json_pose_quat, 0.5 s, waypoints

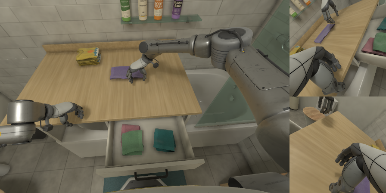R 705 -12 940, 0 -5 -100, 3 100 -5, 60, tips 12 12 134, 25 89 135, 6 88 136, -11 90 131. L 461 316 924, -4 3 -100, -82 57 5, 39, tips 14 -23 135, 25 -79 135, 7 -79 135, -12 -79 131. Base. Head -5 52. Camera 124 -7 1514, 61 -5 -79, -9 -100 0
{"right": {"position": [0.705, -0.012, 0.940], "rotation": [0.003, 0.016, 1.000, -0.023], "gripper": 0.060, "thumb": [0.012, 0.012, 0.134], "index": [0.025, 0.089, 0.135], "middle": [0.006, 0.088, 0.136], "ring": [-0.011, 0.090, 0.131]}, "left": {"position": [0.461, 0.316, 0.924], "rotation": [0.010, 0.465, -0.885, -0.022], "gripper": 0.039, "thumb": [0.014, -0.023, 0.135], "index": [0.025, -0.079, 0.135], "middle": [0.007, -0.079, 0.135], "ring": [-0.012, -0.079, 0.131]}, "base": [0.000, 0.000, 0.000], "head": [-0.085, 0.908]}

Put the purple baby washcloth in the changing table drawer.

{"right": {"position": [0.708, -0.011, 0.938], "rotation": [0.001, 0.016, 1.000, -0.024], "thumb": [0.012, 0.013, 0.134], "index": [0.025, 0.090, 0.135], "ring": [-0.012, 0.089, 0.131]}, "left": {"position": [0.464, 0.318, 0.923], "rotation": [0.013, 0.465, -0.885, -0.022], "thumb": [0.014, -0.024, 0.135], "index": [0.025, -0.078, 0.135], "middle": [0.007, -0.078, 0.135]}, "base": [0.098, 0.043, 0.000]}
